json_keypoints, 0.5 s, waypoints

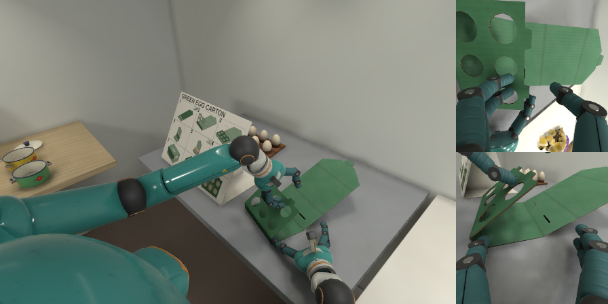R 530 -177 22, 85 44 -31, 49 -86 14, 126, tips 0 -75 145, 12 74 147, -12 74 147. L 588 -125 115, 44 -39 -81, 59 -55 59, 55, tips 0 36 146, 12 -36 147, -12 -36 147. Base. Camera -14 -229 644, 76 36 -54, 40 -92 -6
{"right": {"points": [428.2, -229.5, 59.4, 493.7, -114.5, 12.2, 565.6, -240.1, 32.0], "thumb": [0.0, -75.4, 145.4], "index": [11.5, 73.7, 146.7], "middle": [-11.5, 73.7, 146.7]}, "left": {"points": [535.9, -78.0, 212.3, 610.7, -145.7, 137.3, 566.1, -104.5, 93.2], "thumb": [0.0, 36.4, 145.6], "index": [11.5, -35.6, 146.7], "middle": [-11.5, -35.9, 146.6]}, "base": [0.0, 0.0, 0.000]}

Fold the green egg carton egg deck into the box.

{"right": {"points": [426.6, -229.3, 52.5, 491.2, -116.1, 0.1, 564.0, -240.2, 25.5], "thumb": [0.0, -77.7, 144.3], "index": [11.5, 73.6, 146.8], "middle": [-11.5, 73.6, 146.8]}, "left": {"points": [544.2, -85.2, 170.1, 614.1, -147.6, 86.4, 567.2, -104.3, 48.1], "thumb": [0.0, 36.6, 145.6], "index": [11.5, -35.0, 146.5], "middle": [-11.5, -33.9, 146.6]}}
